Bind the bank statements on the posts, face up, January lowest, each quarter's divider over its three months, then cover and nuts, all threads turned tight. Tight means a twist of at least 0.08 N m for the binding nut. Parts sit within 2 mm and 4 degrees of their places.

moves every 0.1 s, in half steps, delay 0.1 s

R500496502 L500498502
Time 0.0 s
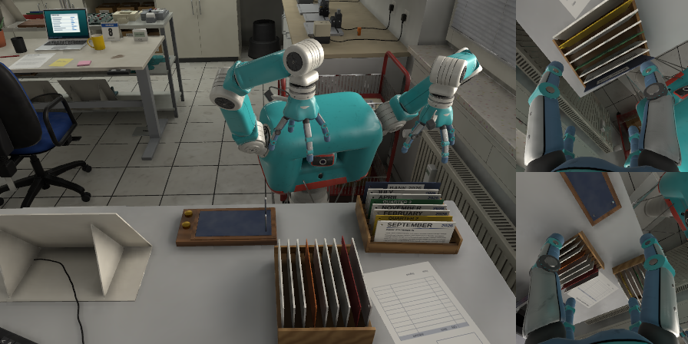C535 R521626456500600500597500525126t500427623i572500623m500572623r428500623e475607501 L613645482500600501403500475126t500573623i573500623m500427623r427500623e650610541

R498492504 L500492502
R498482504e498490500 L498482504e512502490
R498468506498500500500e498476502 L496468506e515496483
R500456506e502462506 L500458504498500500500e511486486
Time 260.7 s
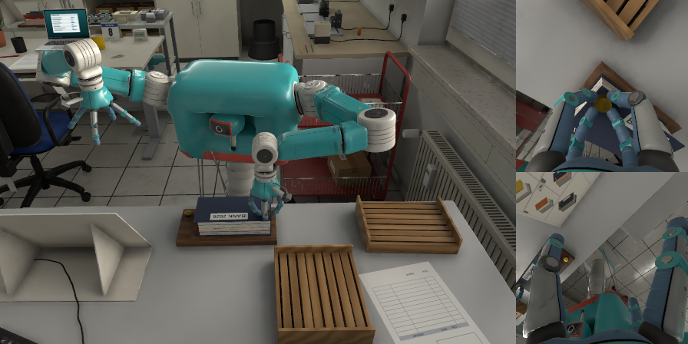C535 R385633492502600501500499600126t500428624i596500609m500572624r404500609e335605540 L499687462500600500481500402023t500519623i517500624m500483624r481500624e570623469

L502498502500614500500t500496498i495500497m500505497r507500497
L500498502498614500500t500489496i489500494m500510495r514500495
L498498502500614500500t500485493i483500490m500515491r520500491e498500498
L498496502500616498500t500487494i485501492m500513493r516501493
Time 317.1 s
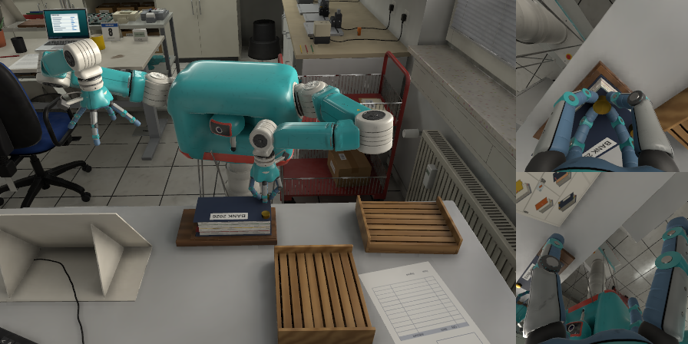C535 R385633493502600501500499600126t500428624i596500609m500572624r404500609e336605540 L498688482500600500600500498021t500517622i517500622m500483623r483500623e569624468

L500496500500466500500t500504500i504500500m500496500r496500500
L500496500500450500500t500506500i507500500m500493500r493500500
L500496502500424500500
L500496502498400502500t500504501i505500501
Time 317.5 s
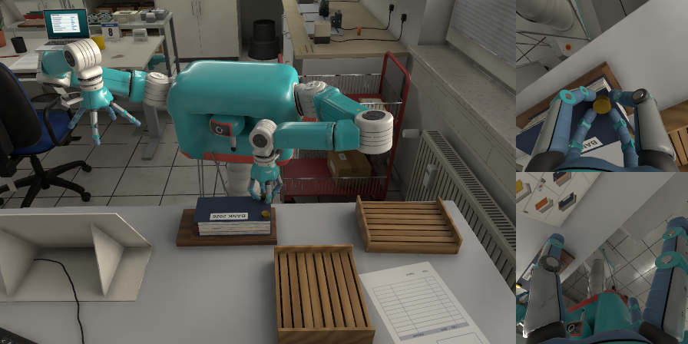C535 R385633493502600501500499600126t500428624i596500609m500572624r404500609e336605540 L498687482500600500595500531032t500523622i522500622m500478623r478500623e569624468

L500496502498390502500e498490502
L500496502500388502500
L500498500500388502500
L500498500500388502500
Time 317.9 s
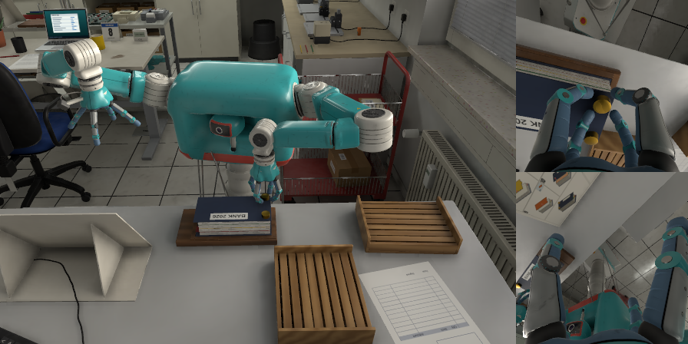C535 R385633493502600501500499600126t500428624i596500609m500572624r404500609e336606540 L498687482500600500542500591037t500526623i525500623m500475623r475500623e568623468

L502498502500386502500
L500498502500386502500e498490502
Re500498500 L500498502500388500500
L500496502500388500500
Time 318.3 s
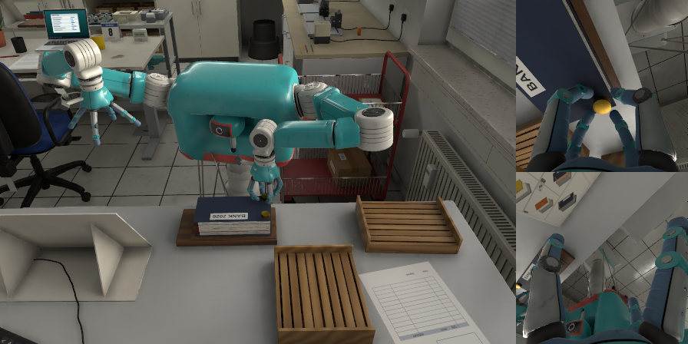C535 R385633493502600501500499600126t500428624i596500609m500572624r404500609e336606539 L498688482499600500468500595037t500526623i525500623m500475623r475500623e569622468

L500496502498388502500
L502500502500388502500
L500498500500388502500
L500496500500386502500
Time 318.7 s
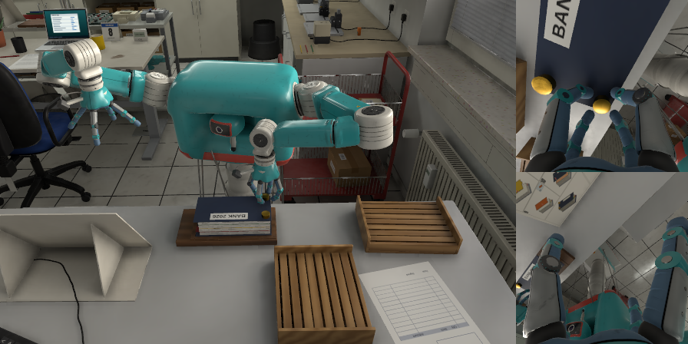C535 R385633492502600501500499600126t500428624i596500609m500572624r404500609e336605540 L498687482500600500404500528037t500526623i525500623m500475623r475500623e568621468

L500496502500388500500
L500498502500388500500
L500498502498386500500e496490500
L500498502498386502500
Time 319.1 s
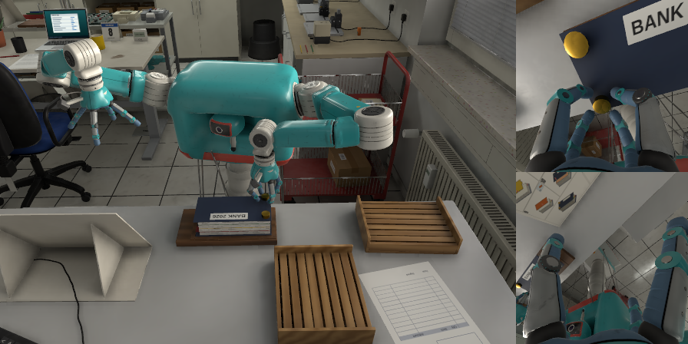C535 R385633493502600501500499600126t500428624i596500609m500572624r404500609e336605540 L498687482500600500416500446037t500526623i525500623m500475623r475500623e568621468

L500496502500388502500
L500496502500386502500
L500498500500386500500
L500498500500392500500e496492500
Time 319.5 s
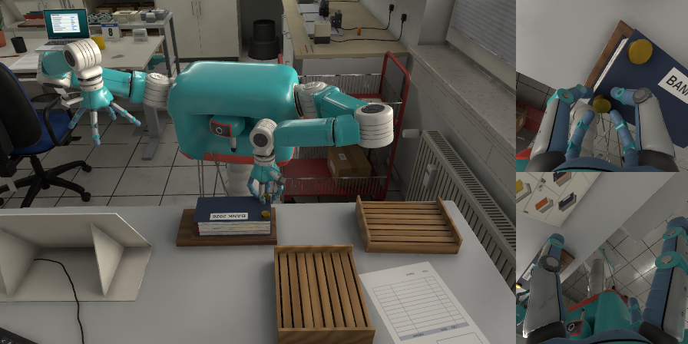C535 R385633493502600501500499600126t500428624i596500609m500572624r404500609e336606539 L498687482500600500475500403037t500526623i525500623m500475623r475500623e568620468

L500498502500430500500
L500498502500474500500
L500498502
hold
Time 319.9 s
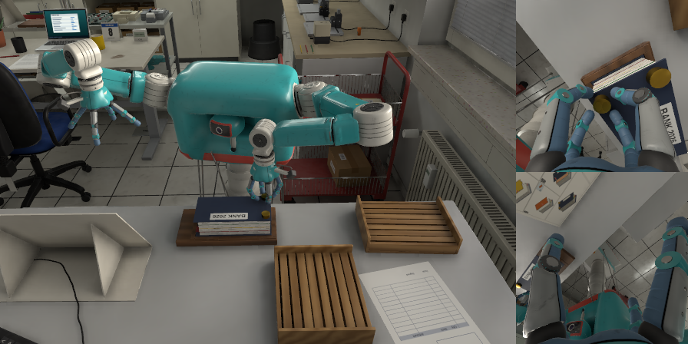C535 R385633493502600501500499600126t500428624i596500609m500572624r404500609e336606539 L498687482500600500528500404037t500526623i525500623m500475623r475500623e568619468

Lt500496500i496500500m500502501r503500501
L500496502498506500500t500495500i495500500m500504501r504500501
L500496500498512500500t500495500i494500500m500504500r505500500
L500498500500518500500t500495500i494500500m500506500r506500500
L500498502500522500500t500495500i494500500m500506500r506500500
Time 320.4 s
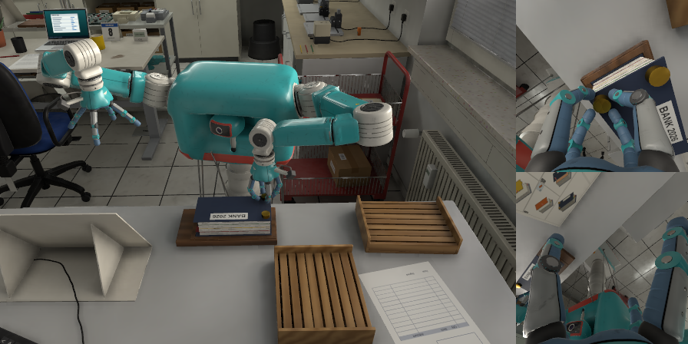C535 R385633493502600501500499600126t500428624i596500609m500572624r404500609e336606539 L498687482500600499523499403030t500521623i521500623m500478623r478500624e568619468

L502496502500534500500t500495500i494500500m500505500r506500500
L500496502500550500500t500495500i499500500m500506500r506500500
L500496502500576500500t500498499i497500499m500502499r503500499
L500496502500600498500t500494496i490500495m500509495r509500495e500504498
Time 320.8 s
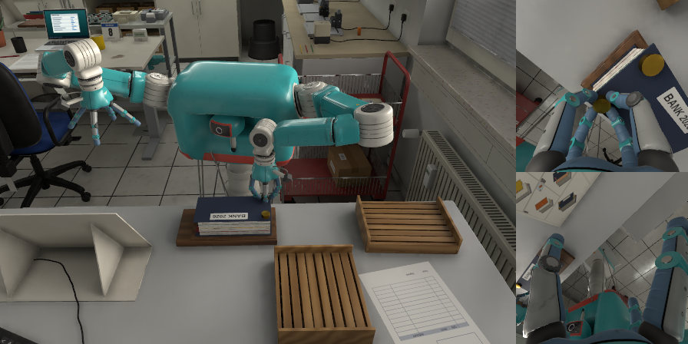C535 R385633493502600501500499600126t500428624i596500609m500572624r404500609e336606539 L498687482500600499502499400022t500517624i518500624m500482624r482500624e568620468

Re500494502 L500498502500610498500t500490494i483500491m500515491r515500491
L500498502500612498500t500486493i480500489m500519490r520500489e498498500
L500494502500614498500t500487494r518500490
L500494502500614500500t500488494m500517491
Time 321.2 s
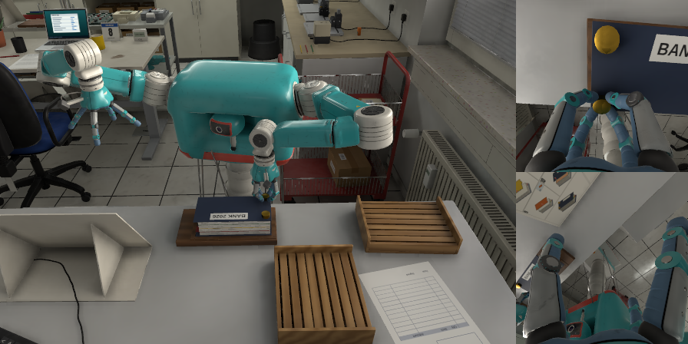C535 R385633493502600501500499600126t500428624i596500609m500572624r404500609e336605540 L498688482500600500427500432018t500516623i516500623m500484622r485500623e568621468

L500494502500614500500m500518491
L500494502500614498500e498498500
L500494502500612498500
L500494502500612498500
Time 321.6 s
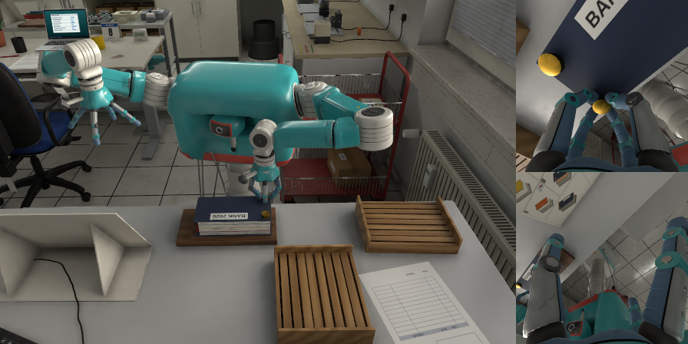C535 R385633492502600501500499600126t500428624i596500609m500572624r404500609e336606540 L498688482500600500401500512018t500515623i516500623m500484623r485500623e568621468

L500494500500614500500
L500494500500614500500e502498502
L500494502500612498500
L500494502500612498500
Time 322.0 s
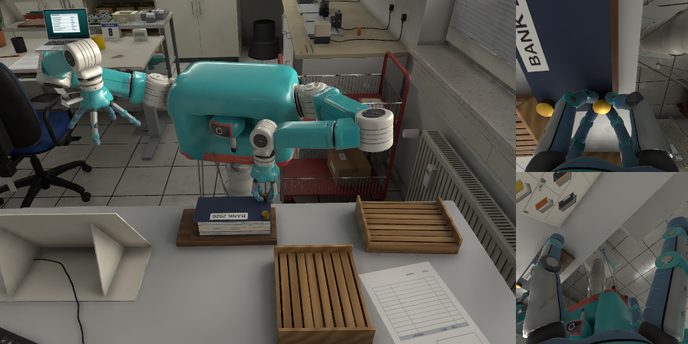C535 R385633492502600501500499600126t500428624i596500609m500572624r404500609e336606539 L498688482499600500444500583018t500515623i516500623m500484623r485500623e569622468

L500494502500612498500
L500494502500614498500e500502498
L500494502500614498500
L500496502500612500500
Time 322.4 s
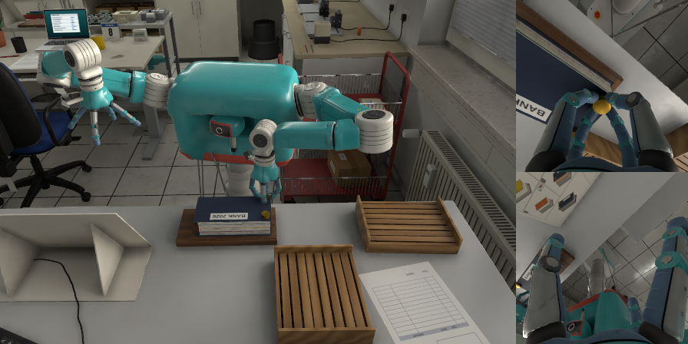C535 R385633492502600501500499600126t500428624i596500609m500572624r404500609e336605540 L498688482500600500526500597018t500515623i516500623m500484623r484500623e568623468

L500496502500612498500e500502498
L500494502500614498500
L500494502500614498500
L500494502500608498500e500498498
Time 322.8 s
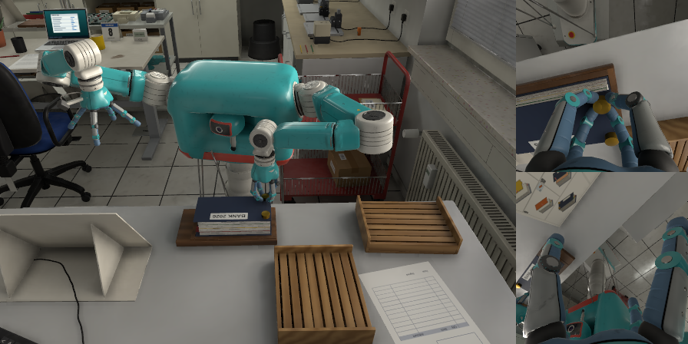C535 R385633492502600501500499600126t500428624i596500609m500572624r404500609e336605540 L498688482500600500590500544018t500515623i516500623m500484623r484500623e569624468

L500494502500570500500
L500494502500526500500
hold
hold
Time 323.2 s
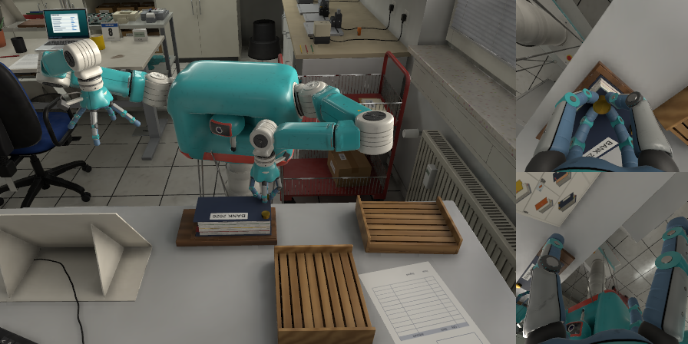C535 R385633492502600501500499600126t500428624i596500609m500572624r404500609e336605540 L498688482500600500600500493018t500515623i516500623m500484623r484500623e569624468

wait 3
L500492502
hold
hold
L500492502498494500500t500490495i486500493m500515492r515500492
L500492502498488500500t500496499i494500498m500506498r506500498
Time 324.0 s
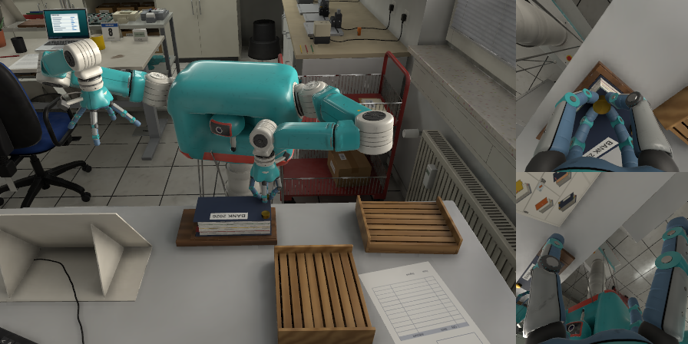C535 R385633492502600501500499600126t500428624i596500609m500572624r404500609e336605540 L498688482500600500600500493018t500515623i516500623m500484623r484500623e569624468

L500492502500484500500t500501500i501500500m500499500r499500500
L500492502500478500500t500502500i502500500m500498500r498500500
L500492502500464500500t500503499i503500499m500497499r497500499
L500494502500446500500t500503499i503500499m500497499r497500499
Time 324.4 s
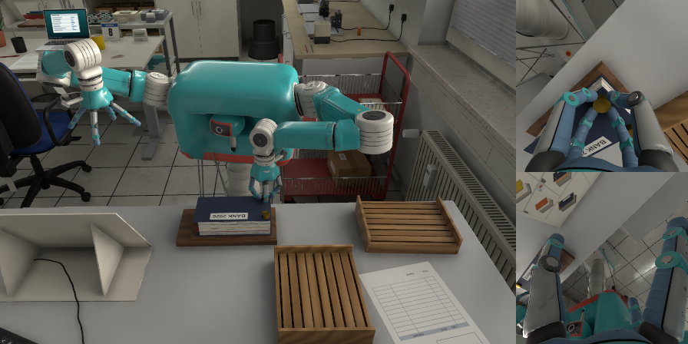C535 R385633492502600501500499600126t500428624i596500609m500572624r404500609e336605540 L498687482500600500600500505023t500518624i518500624m500482624r482500624e569624468

L500498502500422502500t500507499i507500499m500493499r492500499e500492502
L500498502500400502500t500506500i506500500m500494500r493500500
L500498502500390500500r495500500
L500498502500388500500
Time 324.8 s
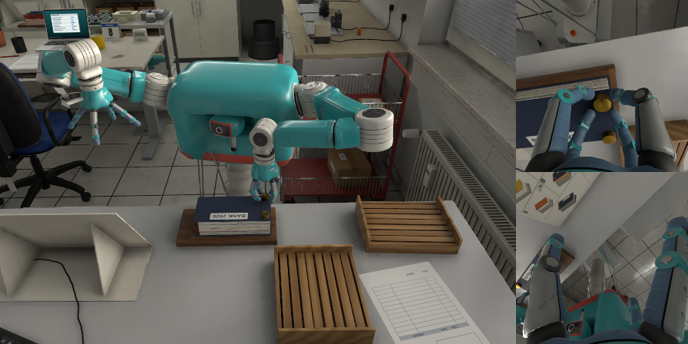C535 R385633493502600501500499600126t500428624i596500609m500572624r404500609e336605540 L498687482500600500574500567036t500525623i524500623m500476623r475500623e569623468

L500498502500388502500
L500498502500386502500e498492502
L502498502500386502500
L500496500498388500500
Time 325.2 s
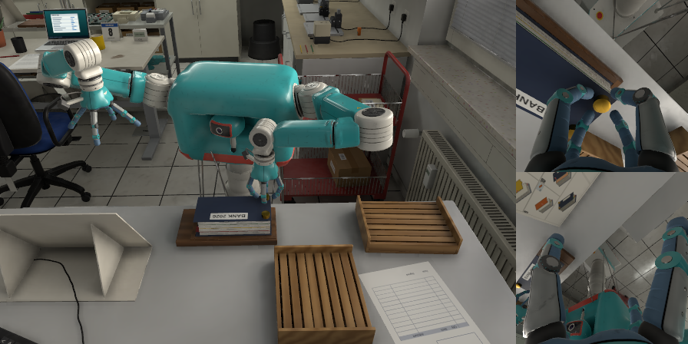C535 R385633493502600501500499600126t500428624i596500609m500572624r404500609e336606540 L498687482500600500498500600037t500525623i525500623m500475623r474500623e568622468

L500496500498386500500
L500498502500386502500
L500498502500386502500
L502498502500388502500e500490502
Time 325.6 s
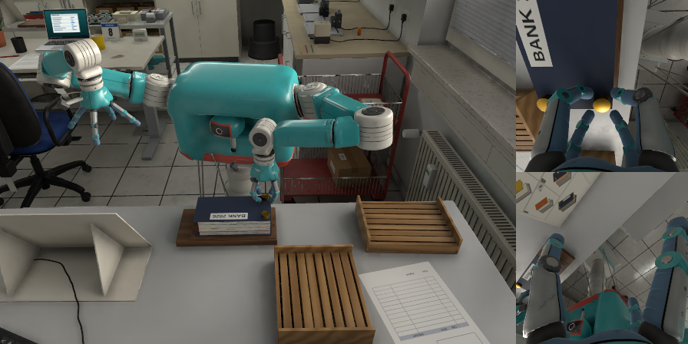C535 R385633493502600501500499600126t500428624i596500609m500572624r404500609e336606539 L498687482500600500423500564037t500525623i525500623m500475623r474500623e568622468

L500496502498388502500
L500496502498388500500
L500500502500386502500
L500498500500386502500
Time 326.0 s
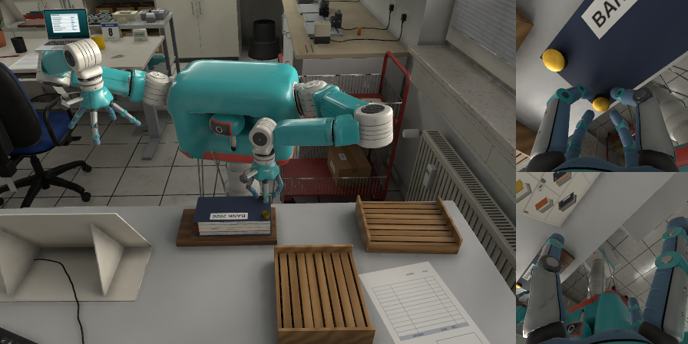C535 R385633493502600501500499600126t500428624i596500609m500572624r404500609e336605540 L498687482500600499401500484037t500525623i525500623m500475623r474500623e568620468

L500496502500388502500e496490502
L500496502500388502500
L500496500500386500500
L500498500500388500500
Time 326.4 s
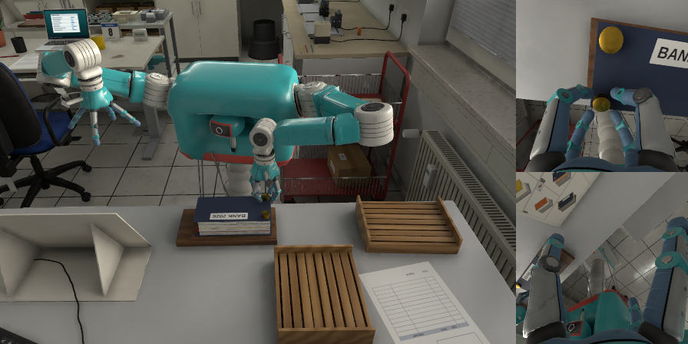C535 R385633493502600501500499600126t500428624i596500609m500572624r404500609e336606540 L498687482500600500448500415037t500525623i525500623m500475623r474500623e568619469

L500498502500388502500
L500498502500394502500
L502498502500434500500
L500498502500478500500
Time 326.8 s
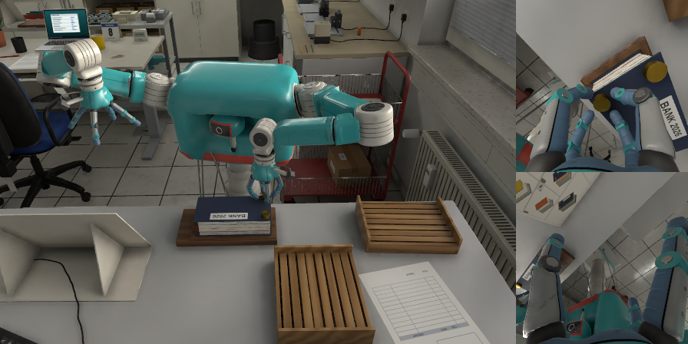C535 R385633493502600501500499600126t500428624i596500609m500572624r404500609e336606540 L498687482500600500524500403037t500525623i525500623m500475623r474500623e568619469

hold
hold
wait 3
L500500500
hold
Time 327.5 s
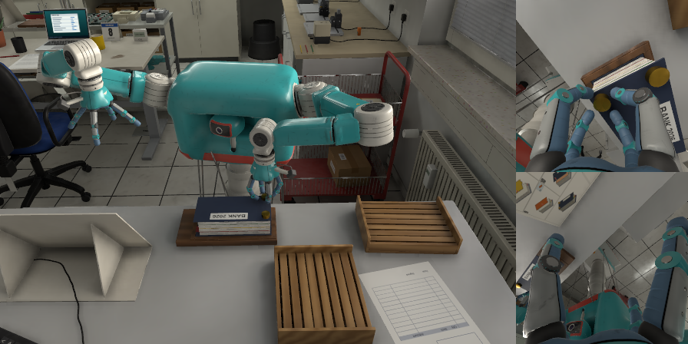C535 R385633493502600501500499600126t500428624i596500609m500572624r404500609e336606540 L498687482500600500527500404037t500525623i525500623m500475623r474500623e568619469

hold
hold
L502498502500506500500t500496500i496500500m500504500r504500500
L502498502500512500500e498492502
L500498502498516500500t500496500i496500500m500504500r504500500
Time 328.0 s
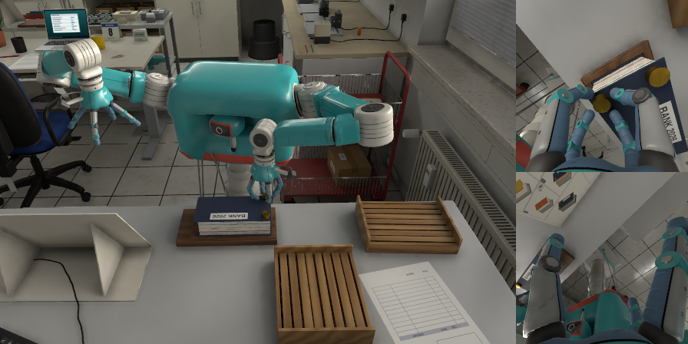C535 R385633493502600501500499600126t500428624i596500609m500572624r404500609e336606540 L498687482500600500525500403036t500525623i524500623m500475623r475500623e568619469

L498496502498522500500t500496500i496500500m500504500r504500500
L500498502500538498500t500496500i496500500m500504500r504500500
L502498502500554498500t500496500i496500500m500504500r504500500
L500498500500578500500t500496500i496500500m500505500r504500500
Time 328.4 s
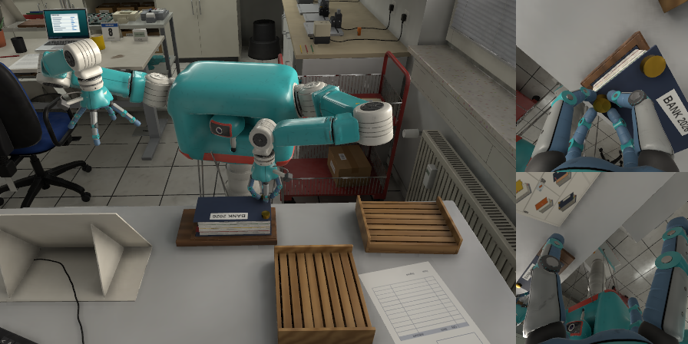C535 R385633493502600501500499600126t500428624i596500609m500572624r404500609e336606540 L498687482500600500501500400025t500519623i519500623m500481623r480500623e568618469

L500498500500600500500t500501500i495500500r504500500
L500498502500610498500t500501500i500500499m500500499r505500500e502504498
L500498502500612498500t500497499i496500498m500504498r503500499
L500498502500612498500t500491497i489500495m500511495r510500495
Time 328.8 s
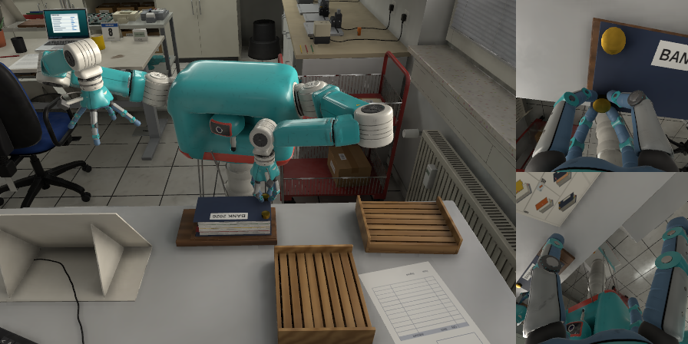C535 R385633493502600501500499600126t500428624i596500609m500572624r404500609e336605540 L498687482500600500441499420024t500519623i518500624m500482624r482500624e568620468

L500498500500612498500t500487494i482500491m500518491r516500491e498500500
L500498500500614498500t500487493i481500490m500519490r517500490
L500496502500614500500t500488494
L500496502500612500500
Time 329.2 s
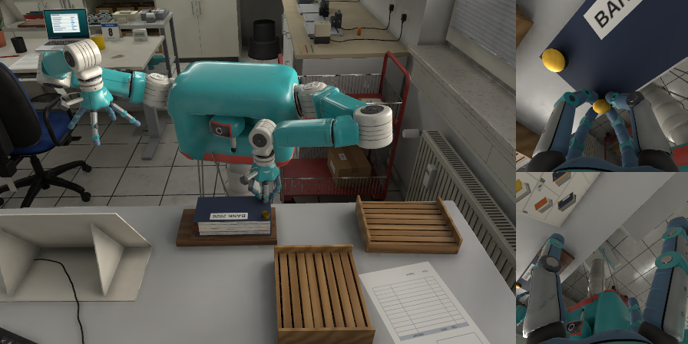C535 R385633493502600501500499600126t500428624i596500609m500572624r404500609e336606540 L498687482500600499400500503019t500516623i517500623m500483623r484500623e568620468

L500496502500614498500e500500498
Re498498500 L500496500500614498500
L500498500500614498500
L500496502502612498500e500502500
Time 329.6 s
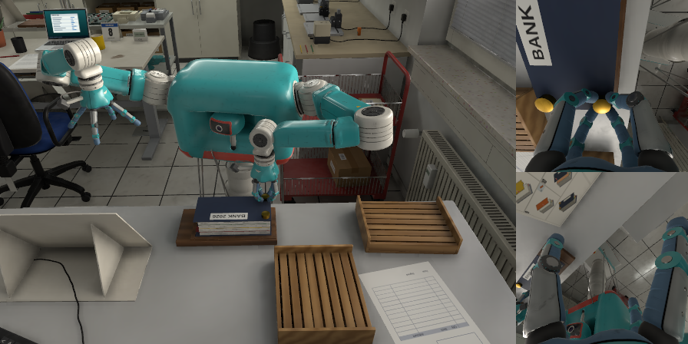C535 R385633493502600501500499600126t500428624i596500609m500572624r404500609e335604540 L498688482500600499437500578019t500516623i516500622m500483623r484500622e568621468

L500496502500612498500
L500496502500612500500
L500496502500614498500
L500496502500614498500e496496500
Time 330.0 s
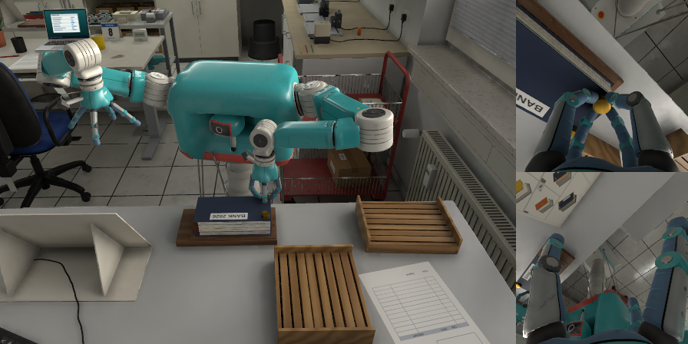C535 R385633493502600501500499600126t500428624i596500609m500572624r404500609e336606539 L498688482500600500517500599019t500516623i516500622m500483623r484500622e569623468

L500496502500614498500
L500496502500612498500
L500496502500614498500
L500496502500614498500
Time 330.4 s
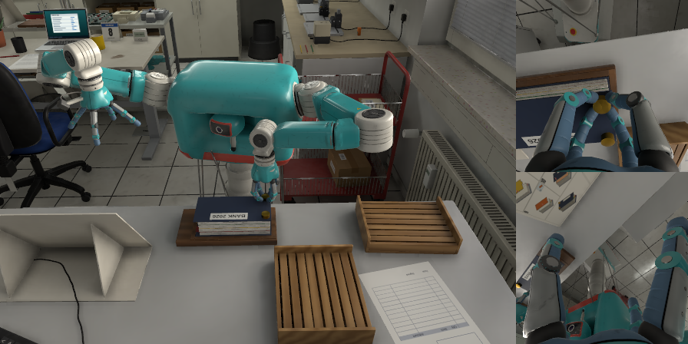C535 R385633492502600501500499600126t500428624i596500609m500572624r404500609e336605539 L498688482500600500586500552019t500516623i516500622m500483623r484500622e568623468

L500496502500604498500e500502500
L500496502500564500500
L500496502500524500500t500490495i486499493m499516492r514499493
Lt500492496i488499495m499513494r511499495
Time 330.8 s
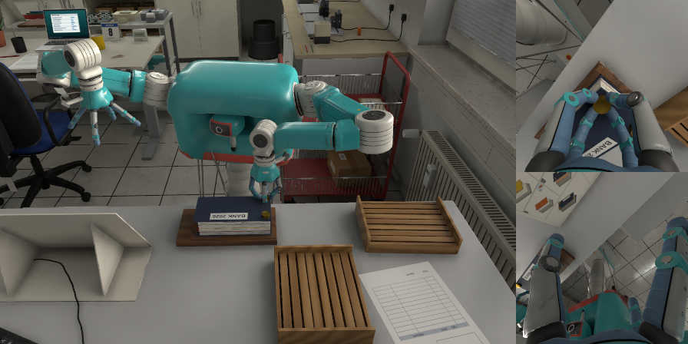C535 R385633492502600501500499600126t500428624i596500609m500572624r404500609e336605539 L498688482500600500600500493019t500516623i516500622m500484623r484500622e569624468

Li488499495m499513494r511499495
L500496502500498500500t500493497i491499496m499510495r508499496
L500496502500494500500t500498499i497500499m500504499r503500499
L500496502500488500500t500501500i501500500m500499500r499500500
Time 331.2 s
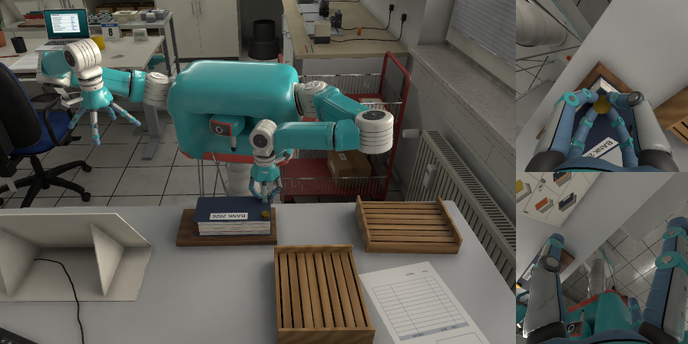C535 R385633492502600501500499600126t500428624i596500609m500572624r404500609e336605539 L498688482500600500600500494020t500517623i517500623m500483623r483500623e569624468

L500496502500482500500t500502500i502500500m500498500r498500500
L500496502498476500500t500503500i503500500m500497500r497500500
L500496502498464500500t500504500i504500500m500496500r497500500
L500496502500448500500t500506500i506500500m500494500r494500500
